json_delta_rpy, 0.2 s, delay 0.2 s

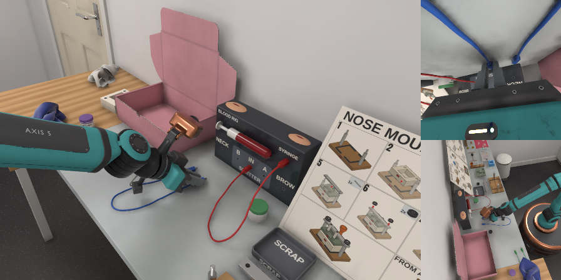R 707 188 17, 77 7 -64, -8 100 0, 12. Camera 470 -371 554, 36 75 -56, 91 -42 3

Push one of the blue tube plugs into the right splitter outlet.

{"arm": {"position": {"x": 5.7, "y": -12.5, "z": 27.3}, "rotation": {"roll": -0.2, "pitch": -0.3, "yaw": 1.6}, "grip": 0.00}}
